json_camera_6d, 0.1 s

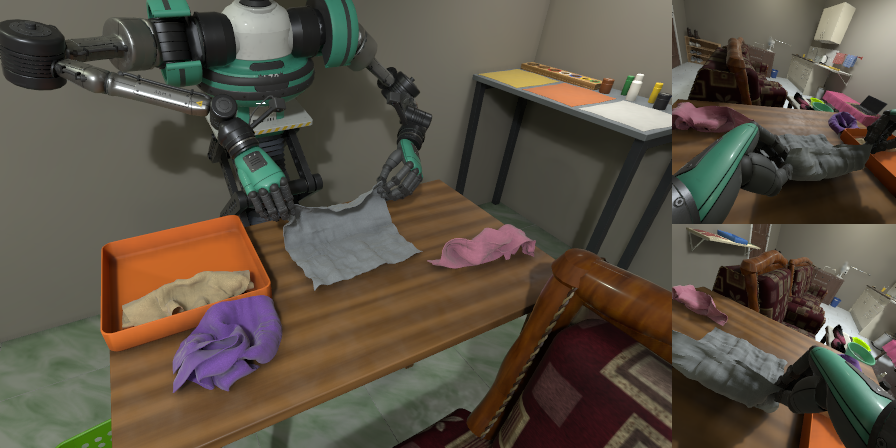R -97 -28 814, 30 75 59, 46 43 -78, 0, tips 14 40 125, 22 51 126, 3 50 126, -12 47 122, -27 49 109. L 100 -80 913, -69 72 1, -45 -44 77, 0, tips 16 -43 122, 21 -56 124, 4 -58 124, -12 -55 122, -28 -56 109. Base. Camera 541, 1 -83 -56
{"right": {"position": [-0.097, -0.028, 0.814], "rotation": [0.837, -0.503, 0.214, 0.459, 0.434, -0.775], "gripper": 0.000, "thumb": [0.014, 0.040, 0.125], "index": [0.022, 0.051, 0.126], "middle": [0.003, 0.050, 0.126], "ring": [-0.012, 0.047, 0.122], "little": [-0.027, 0.049, 0.109]}, "left": {"position": [0.100, -0.080, 0.913], "rotation": [-0.560, -0.532, -0.635, -0.454, -0.444, 0.772], "gripper": 0.000, "thumb": [0.016, -0.043, 0.122], "index": [0.021, -0.056, 0.124], "middle": [0.004, -0.058, 0.124], "ring": [-0.012, -0.055, 0.122], "little": [-0.028, -0.056, 0.109]}, "base": [0.000, 0.000, 0.000]}

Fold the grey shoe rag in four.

{"right": {"position": [-0.084, -0.016, 0.799], "rotation": [0.845, -0.496, 0.200, 0.460, 0.484, -0.744], "gripper": 0.000, "thumb": [0.016, 0.057, 0.120], "index": [0.020, 0.042, 0.122], "middle": [0.004, 0.046, 0.124], "ring": [-0.012, 0.047, 0.122], "little": [-0.027, 0.050, 0.109]}, "left": {"position": [0.112, -0.070, 0.900], "rotation": [-0.518, -0.527, -0.674, -0.456, -0.497, 0.738], "gripper": 0.000, "thumb": [0.016, -0.045, 0.121], "index": [0.021, -0.054, 0.123], "middle": [0.004, -0.058, 0.124], "ring": [-0.013, -0.055, 0.122], "little": [-0.028, -0.056, 0.109]}, "base": [0.000, 0.000, 0.000]}
